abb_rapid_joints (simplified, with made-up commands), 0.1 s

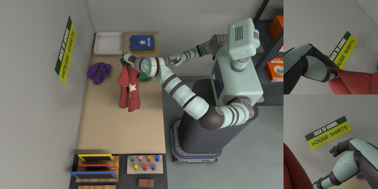R joints 5 37 -19 132 -12 -33 132, 459 -155 1098, 60 79 -9, 77 -55 33, 73, tips 13 -4 104, 17 82 105, 4 82 105. L joints 130 57 -97 84 114 -41 38, 582 41 1381, 38 -26 -89, -73 51 -46, 0, tips 12 -31 105, 18 -41 105, 6 -40 105. Torso joints 307. Base. Camera 498 658 2129, 1 -52 -86, -100 1 -1
T_ROB_R: MoveAbsJ [4.7,36.8,-19.2,132.0,-11.8,-33.0,131.7], v10, fine, tool0;
T_ROB_R: g_MoveTo 72.8;
T_ROB_R: Set_thumb [12.5,-3.6,104.4];
T_ROB_R: Set_index [17.5,82.1,105.2];
T_ROB_R: Set_middle [3.8,81.6,104.8];
T_ROB_L: MoveAbsJ [129.7,57.4,-96.6,83.8,113.9,-40.8,37.6], v10, fine, tool0;
T_ROB_L: g_MoveTo 0.0;
T_ROB_L: Set_thumb [12.4,-31.0,105.0];
T_ROB_L: Set_index [17.9,-40.5,105.0];
T_ROB_L: Set_middle [5.6,-40.4,105.1];
Set_torso [307.2];
Set_base [0.0,0.0,0.0];

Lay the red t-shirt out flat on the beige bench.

T_ROB_R: MoveAbsJ [10.7,40.4,-21.5,132.1,-3.0,-38.1,132.0], v300, fine, tool0;
T_ROB_R: g_MoveTo 72.9;
T_ROB_R: Set_thumb [12.6,-3.5,104.4];
T_ROB_R: Set_index [17.3,81.6,105.3];
T_ROB_R: Set_middle [3.8,81.2,105.6];
T_ROB_L: MoveAbsJ [129.7,57.4,-96.6,83.6,114.0,-40.9,37.4], v10, fine, tool0;
T_ROB_L: Set_thumb [14.9,-54.3,95.0];
T_ROB_L: Set_index [15.9,-25.4,97.9];
T_ROB_L: Set_middle [4.0,-33.6,101.3];
Set_base [0.0,0.1,0.0];
